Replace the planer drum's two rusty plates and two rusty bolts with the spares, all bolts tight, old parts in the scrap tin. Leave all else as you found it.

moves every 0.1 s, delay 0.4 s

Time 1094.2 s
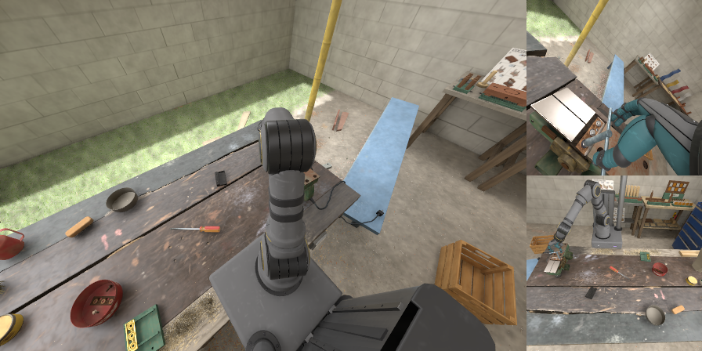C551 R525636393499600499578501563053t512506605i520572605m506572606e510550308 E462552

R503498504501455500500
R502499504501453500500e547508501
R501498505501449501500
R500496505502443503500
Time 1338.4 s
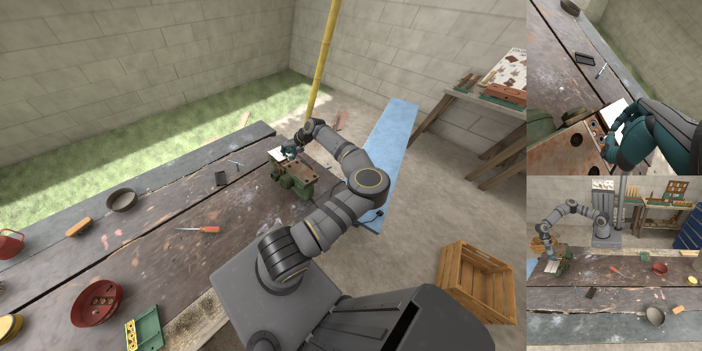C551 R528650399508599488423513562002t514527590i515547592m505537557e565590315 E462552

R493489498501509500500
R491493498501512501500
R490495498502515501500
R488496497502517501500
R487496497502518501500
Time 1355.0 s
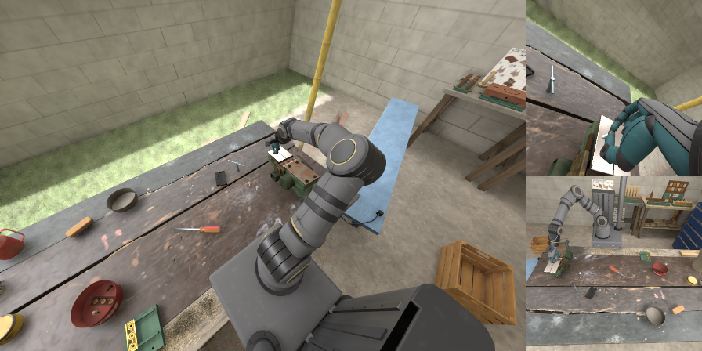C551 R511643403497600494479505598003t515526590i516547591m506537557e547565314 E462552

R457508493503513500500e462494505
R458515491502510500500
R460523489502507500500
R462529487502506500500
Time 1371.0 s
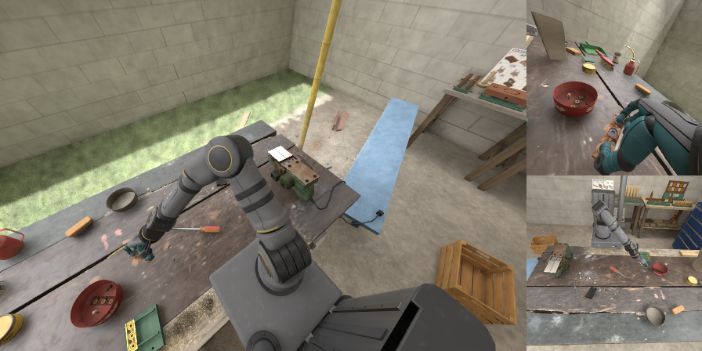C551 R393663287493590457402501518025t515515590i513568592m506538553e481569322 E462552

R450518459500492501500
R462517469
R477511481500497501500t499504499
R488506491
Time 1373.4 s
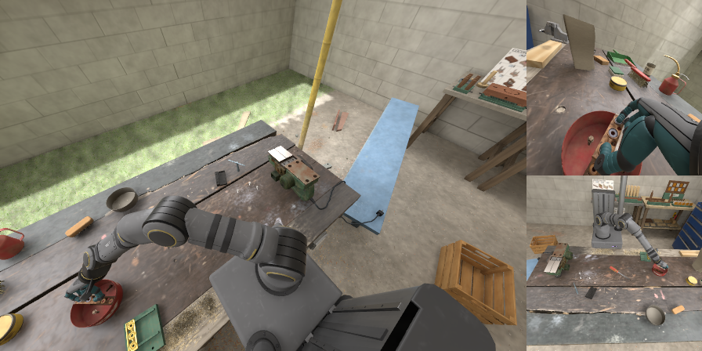C551 R361672259502590456400500495026t515514590i513568592m506538553e452588291 E462552

R500515501
hold
hold
R501500500
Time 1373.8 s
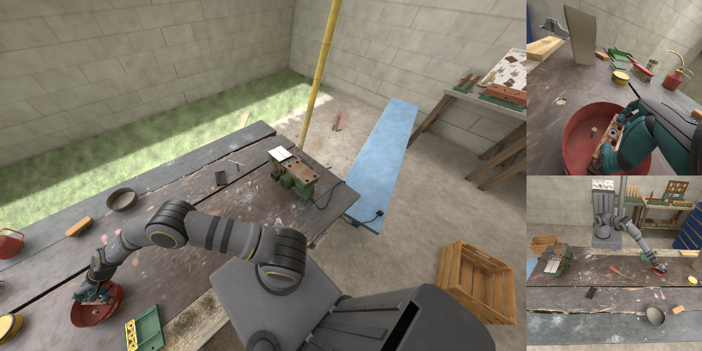C551 R362680259502590456400500495026t515514590i513568592m506538553e450594292 E462552

hold
hold
R501501501
R500503501
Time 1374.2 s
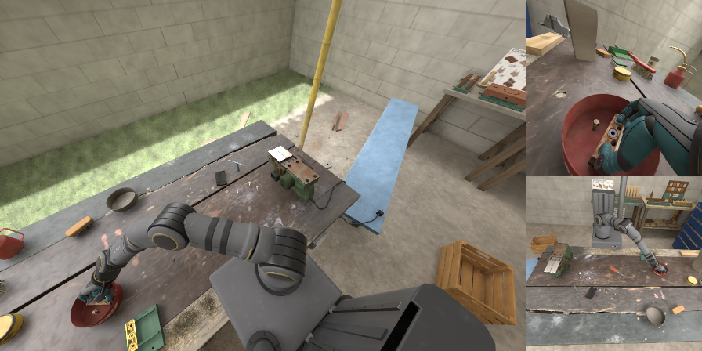C551 R361684259502590456400500495026t515514590i513568592m506538553e450597292 E462552

R500505501
R500506501
R501506500
R501506500
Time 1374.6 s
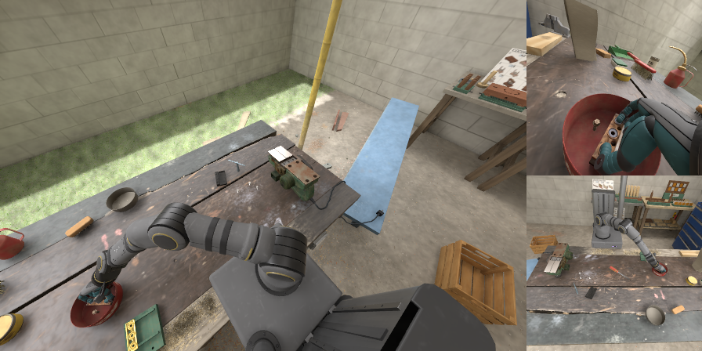C551 R361684259502590456400500495026t515514590i513568592m506538553e450597292 E462552

R501506500
R501506501
R501499501
hold
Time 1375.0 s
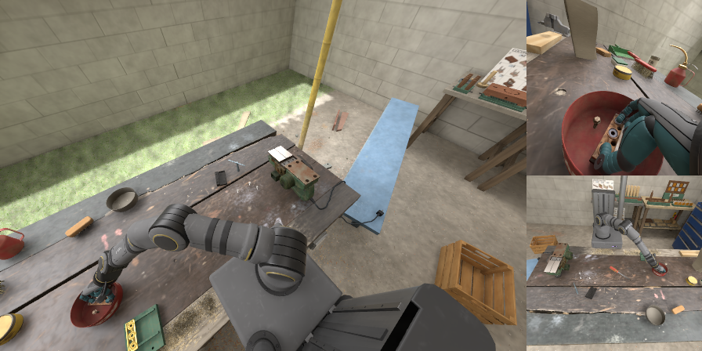C551 R361686259502590456400500495026t515514590i513568592m506538553e449599292 E462552

hold
hold
hold
hold
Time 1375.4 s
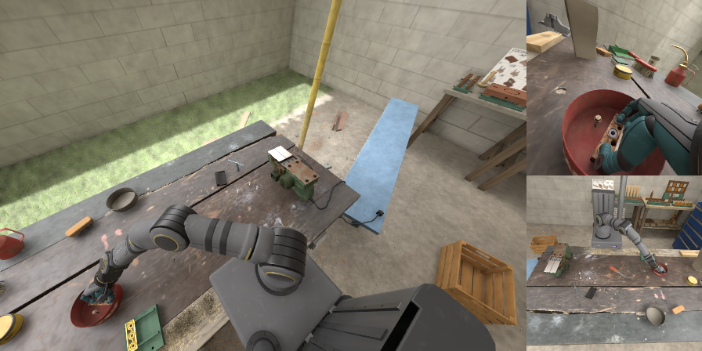C551 R361687259502590456400500495026t515514590i513568591m506538553e449600292 E462552

R501499500508500500500
R501500499517500500500t499504499i501495499
R501500498524500501500t500501500i500498500
R501500498527500501500t500499500i500501500
R501500498527500501500e505493432
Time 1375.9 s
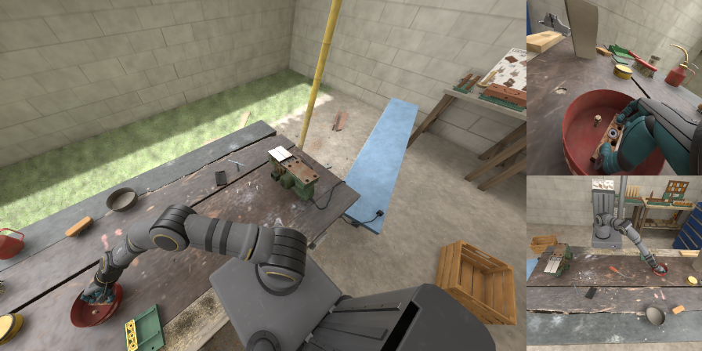C551 R361687259502590456400500495026t515514590i513568591m506538553e449599292 E462552

R501501498528500501500
R501501498528500501500e514512424
R500500498527500501500
R500499498520500501500t499499500e515521446
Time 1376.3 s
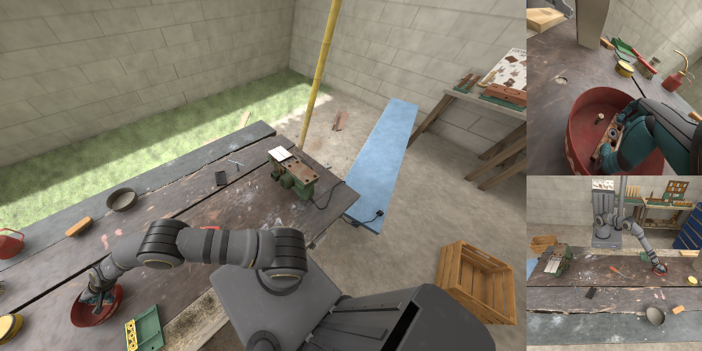C551 R361687259501597477400500495026t515513590i513567591m506538553e449595281 E462552

R500498499513500501500i499501502
R500496500t499499501i499501502
R500494501
R501492501t501500500e503500493
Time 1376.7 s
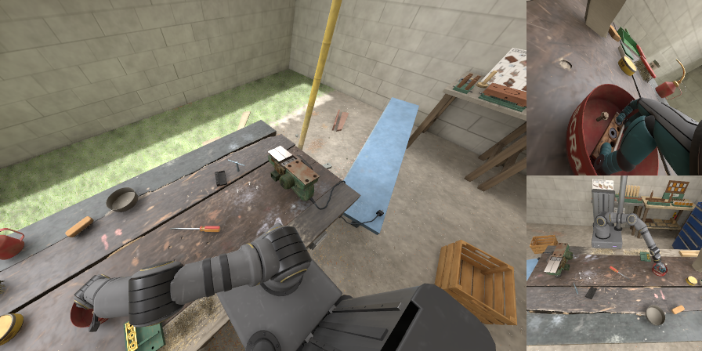C551 R361687260500600505400500495026t515514590i513568590m506538553e452596260 E462552

R501489501t500499500i500499500m500499503
R501486500i500499499m500499506
R500485501m500498506
Rt499499500m500500505
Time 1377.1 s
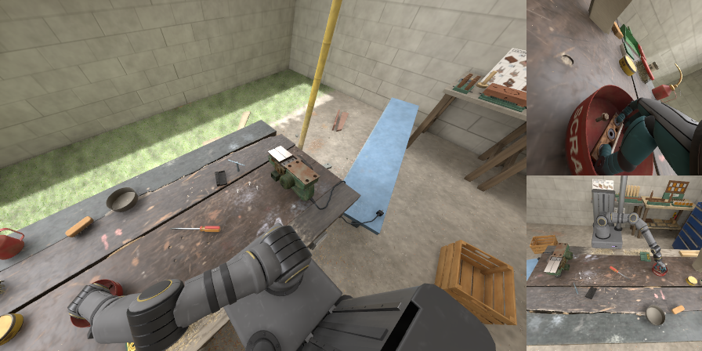C551 R361686259499599513400500495028t514513591i513569592m506538553e455599252 E462552

R501493501m500500504
R501497501
hold
hold
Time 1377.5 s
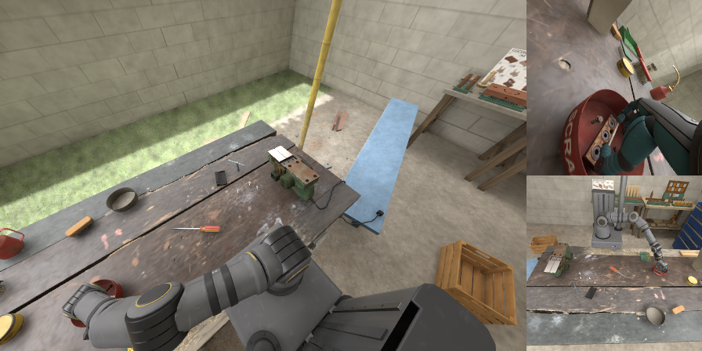C551 R361682259499599513400500495027t514512591i513568591m506536559e456598251 E462552

R500487501t500498500i500501500
R500474501
R498463501500499501500
R495459502501497503500
R485462505506492510500
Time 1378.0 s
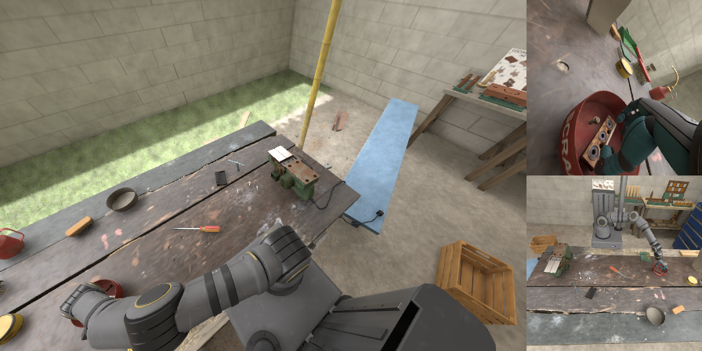C551 R361681259499599513400500495028t513512591i513568591m506536562e457597250 E462552

R475465509513487517500
R467465521523485524500
R466464534531488526500
R474467550539495522500
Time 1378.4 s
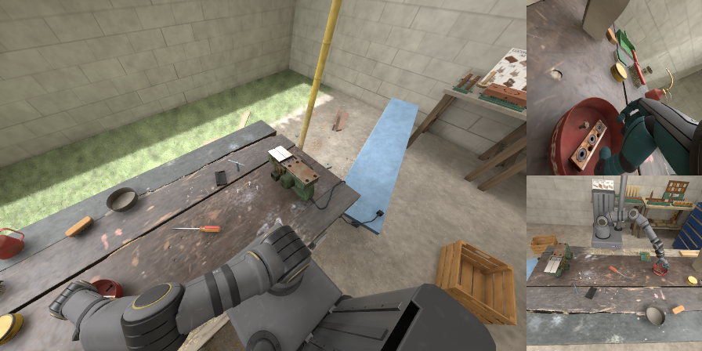C551 R361673260498599513400499494030t513510591i513569591m506536562e458592250 E462552

R485470562544502515500
R502475568546508503500e511564459
R516478567544513493500
R532486561540516482500
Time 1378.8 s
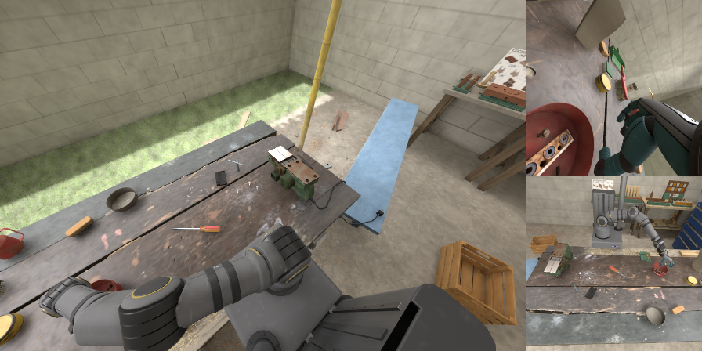C551 R352662264476593529404482479030t513510591i513569591m506536562e458588252 E462552

R545496555535518473500
R555506545528517465500e506534494
R562513537521516458500e502519499
R565518525513512454500e500504500
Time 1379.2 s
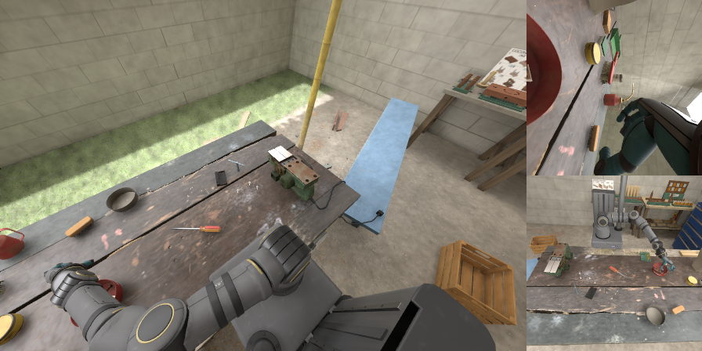C551 R349655286471569567404485475030t513510591i513569591m506536562e460602243 E462552

R566521515506509450500e499492502
R565522504499505449500
R562522495493501449500
R558521486487497450500
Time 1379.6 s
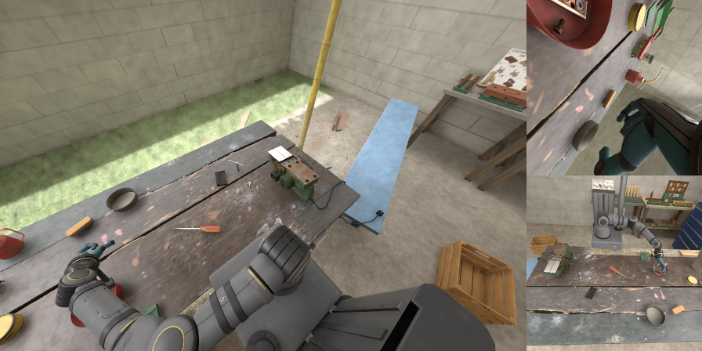C551 R364655301502547588403521491030t513510591i513569591m506536562e462614240 E462552

R555519480482494452500
R551517474477491454500
R548514470473489457500
R543510465469487460500
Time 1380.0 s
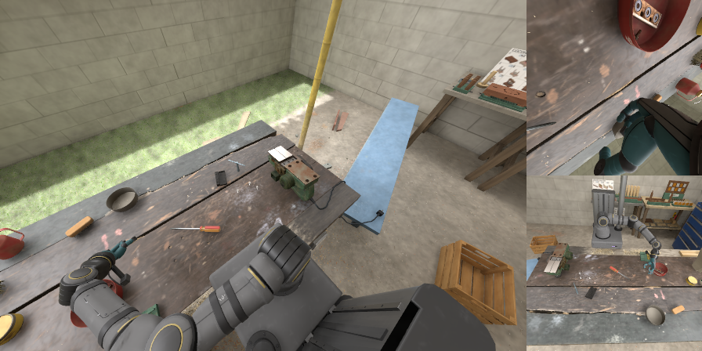C551 R384661305528535589425566498030t513510591i513569591m506536562e462611240 E462552

R539506462466485463500
R535502460463483467500
R532499458461482470500
R529497457459481474500
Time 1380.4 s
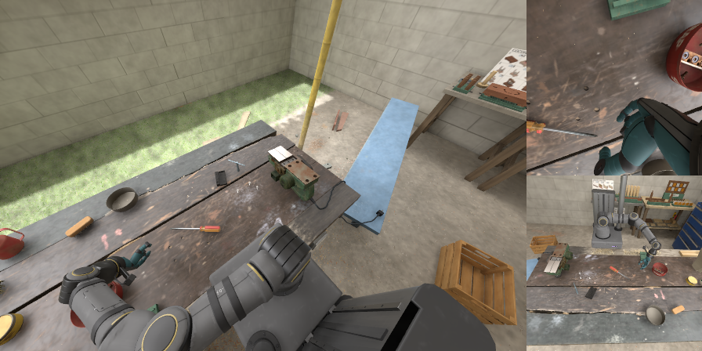C551 R400666298538535586465591478030t513510591i513569591m506536562e460604242 E462552

R526496455457480477500
R523495455455480481500
R520494455454480485500
R517492456454481488500e494484521
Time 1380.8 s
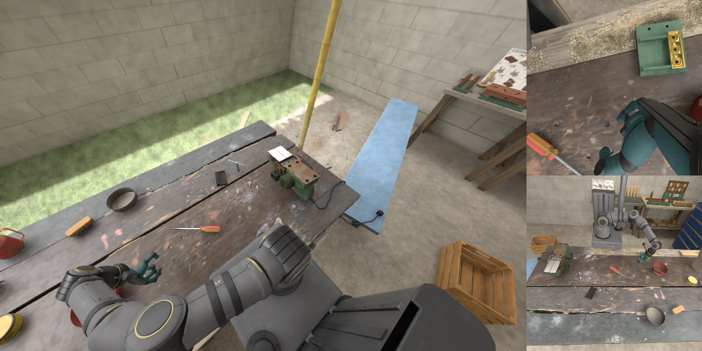C551 R411669286539550577504583444030t513510591i513569591m506536562e459597246 E462552

R514490459456482491500e494486522
R510490465463485494500
R507490473470489496500
R505493483481493498500
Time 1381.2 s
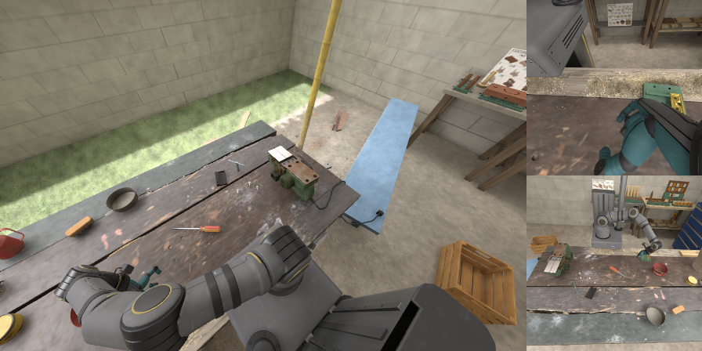C551 R418669272537572558534548419030t513510591i513569591m506536562e458592250 E462552

R503495491489497499500
hold
R501499500
hold
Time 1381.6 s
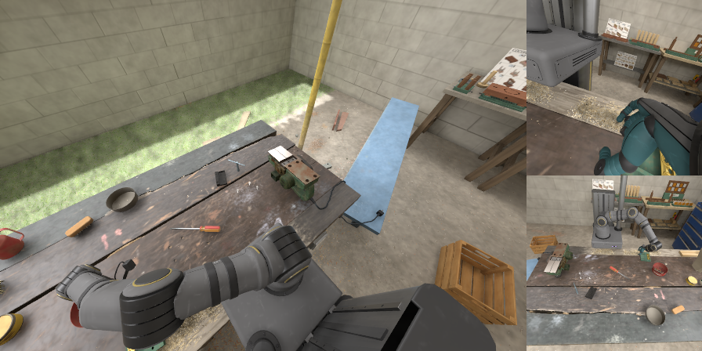C551 R421667260536588532551510415030t513510591i513569591m506536562e457588256 E462552

hold
B500501500
B500509500
B499524500
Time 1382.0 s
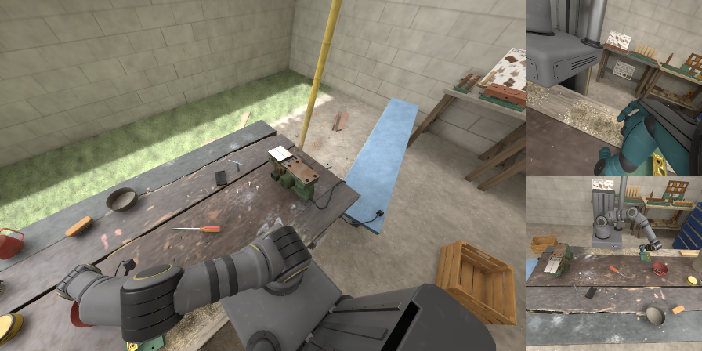C551 R422665257536590524554501416030t513510591i513569591m506536562e456587257 E462552

B498540501
B498550501
B498553501
B498547501
B498534501
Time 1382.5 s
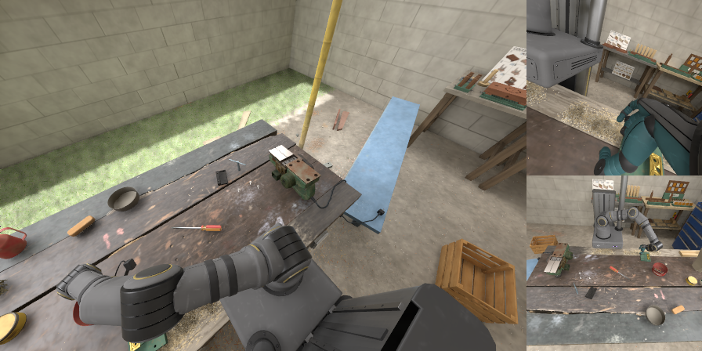C552 R421665257536590524554501416030t513510591i513569591m506536562e455587256 E462552

B499516500
hold
hold
hold
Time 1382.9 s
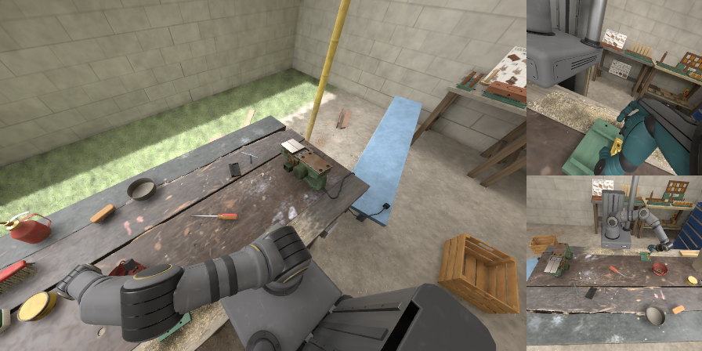C551 R422666258537590524554501416030t513510591i513569591m506536562e457587257 E462552

hold
hold
hold
R501509501
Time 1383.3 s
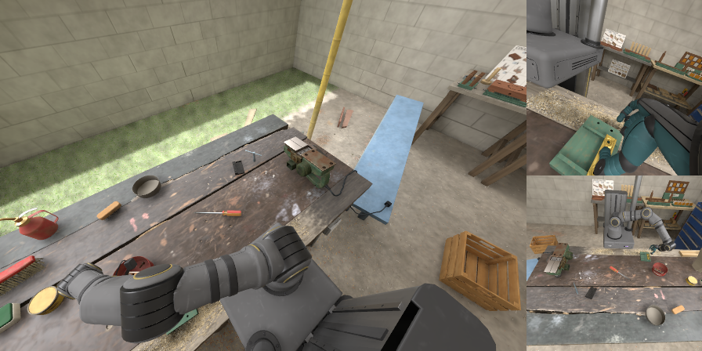C551 R422665257536590524554501416030t513510591i513569591m506536562e456587257 E462552

R500519501
R500526501
R500526502
R501519502
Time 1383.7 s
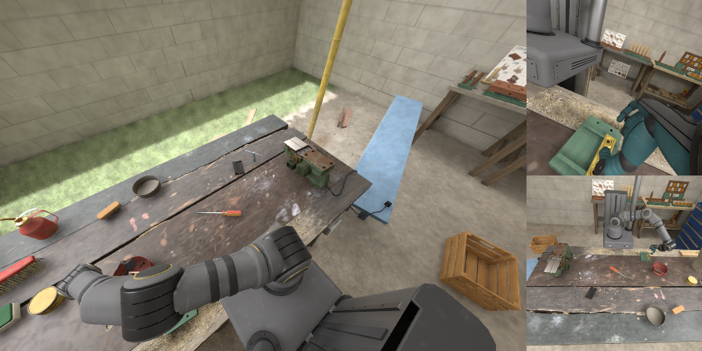C551 R422666257536590524554501416030t513510591i513569591m506536562e456587257 E462552

hold
hold
hold
hold
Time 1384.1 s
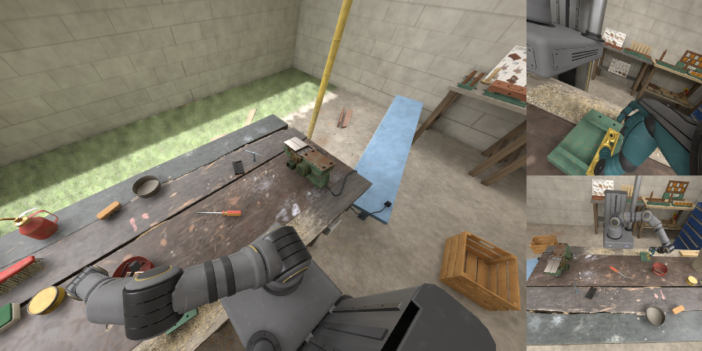C551 R422673257537590524554501416030t513510591i513569591m506536562e455591257 E462552

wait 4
R499508501499500500500
R499515501
R499520502498499499500
R499518502
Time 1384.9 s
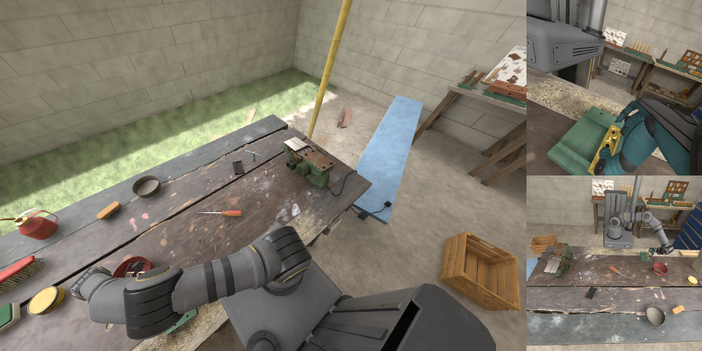C551 R422675258536590524554501416030t513510591i513569591m506536562e454593257 E462552

R500515502
R500512501
R500509501
hold
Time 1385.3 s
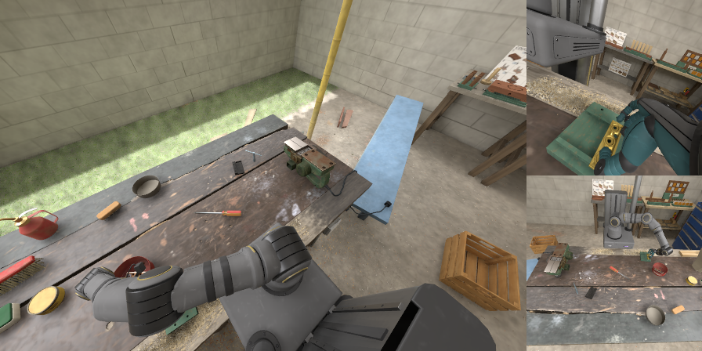C551 R422679258537590523554500416030t513510591i513569591m506536562e453595258 E462552

Rt499500500
Rt499502500i500497500
R501502501t499505500i500495500
Rt499505500
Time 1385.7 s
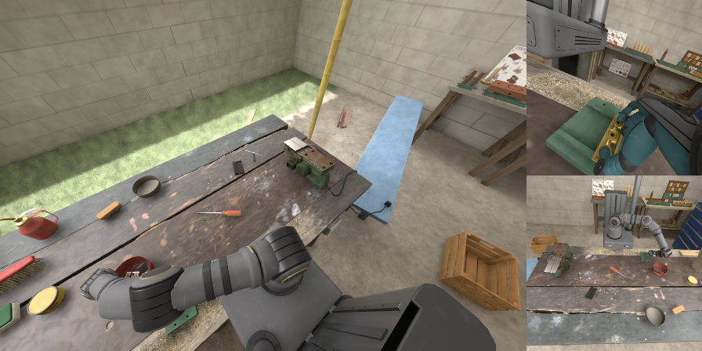C551 R421682258537590523554499416030t514510591i513569591m506536562e452599259 E462552

Rt498502500i500498500
Rt498504499i500496499m500500498
Rt499505499i501495498m500500497
hold
Rt500506499i501494499m500500497
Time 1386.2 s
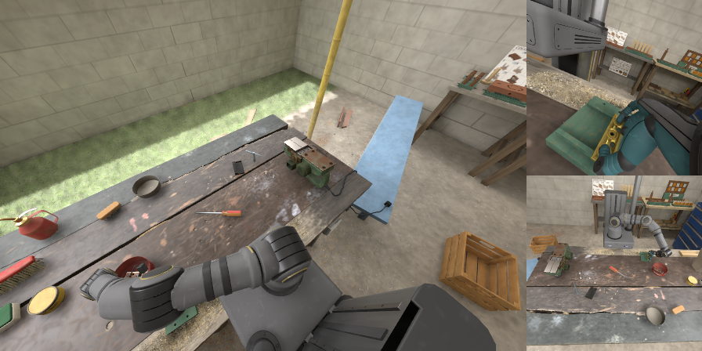C551 R421682258537590523554500416027t515512591i513567591m506536562e452599259 E462552

Rm500500497
Rt499505499
hold
Rm500500497
